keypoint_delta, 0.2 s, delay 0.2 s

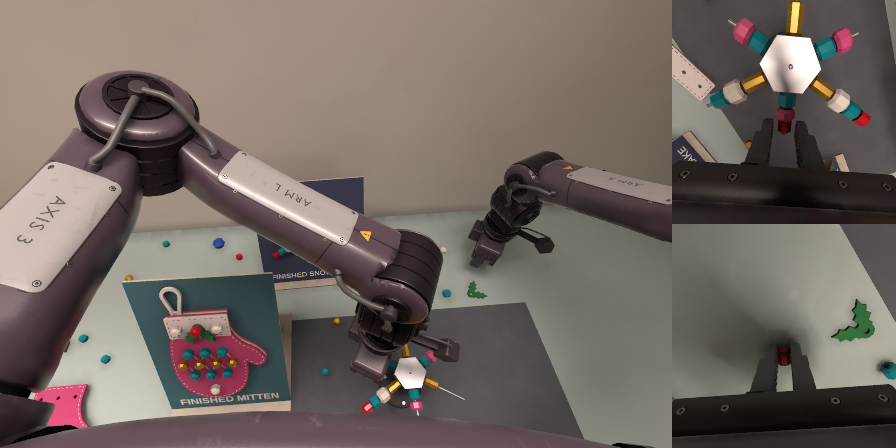R 335 692 388, -1 100 0, -51 0 -86, 13. L 63 590 145, 0 100 0, -43 0 -90, 23. Base. Head 2 54. Camera 1506, 0 82 58, 100 0 0

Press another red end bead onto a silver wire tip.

R482465471491499490508499510 L485471520499500493494500510 B500500500
